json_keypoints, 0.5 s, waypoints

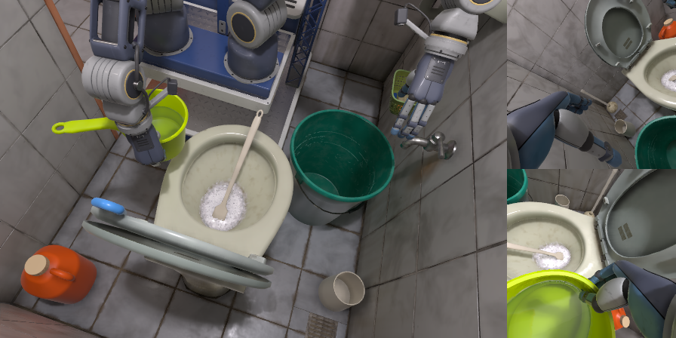R 591 36 546, -43 -19 -88, 71 54 -46, 0, tips 13 33 103, 18 44 105, 4 44 105, -11 37 101. L 426 492 701, 0 0 -100, -100 0 0, 81, tips 13 10 103, 18 -89 104, 3 -89 105, -11 -90 102. Camera 900 291 1165, -48 -6 -88, -30 95 10
{"right": {"points": [642.2, 58.8, 652.0, 583.7, 31.0, 550.5, 598.0, 41.7, 541.3], "thumb": [12.9, 32.9, 103.0], "index": [18.0, 43.6, 104.7], "middle": [3.9, 44.0, 104.9], "ring": [-10.6, 37.4, 101.2]}, "left": {"points": [426.4, 492.3, 820.8, 375.9, 492.2, 700.9, 476.5, 492.2, 700.7], "thumb": [12.6, 10.3, 103.3], "index": [17.8, -89.0, 104.3], "middle": [3.4, -89.5, 105.3], "ring": [-10.6, -90.1, 102.1]}}

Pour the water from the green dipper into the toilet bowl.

{"right": {"points": [603.6, 170.6, 668.2, 558.1, 122.6, 567.6, 567.2, 137.8, 558.3], "thumb": [15.9, 57.9, 91.0], "index": [16.0, 26.6, 95.7], "middle": [4.1, 32.9, 98.0], "ring": [-9.7, 34.7, 99.7]}, "left": {"points": [426.3, 492.3, 820.8, 375.8, 492.2, 700.9, 476.4, 492.2, 700.8]}}
